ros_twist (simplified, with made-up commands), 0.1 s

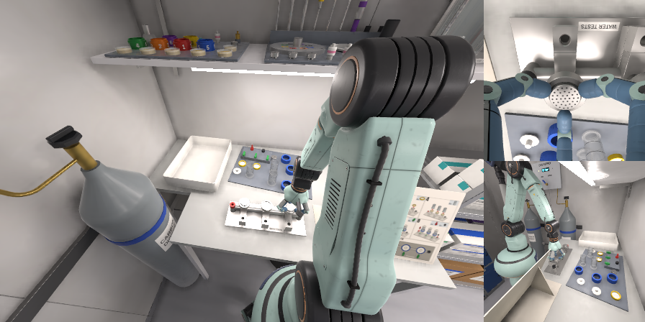R 258 -190 90, 0 1 -100, 92 40 0, 35, tips 0 -25 132, 22 13 132, -23 13 132. Base. Camera 41 170 724, 63 -35 -69, -48 -87 0

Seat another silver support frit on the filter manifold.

twist: {linear: {x: 0.000, y: 0.000, z: 0.000}, angular: {x: 0.00, y: 0.00, z: 0.00}}
gripper: {position: 0.040}
thumb: {thumb_x: 0.000, thumb_y: -0.010, thumb_z: 0.001}
index: {index_x: 0.000, index_y: 0.000, index_z: 0.000}
middle: {middle_x: 0.000, middle_y: 0.000, middle_z: 0.000}
cmd_vel: {linear: {x: 0.000, y: 0.000}, angular: {z: 0.00}}
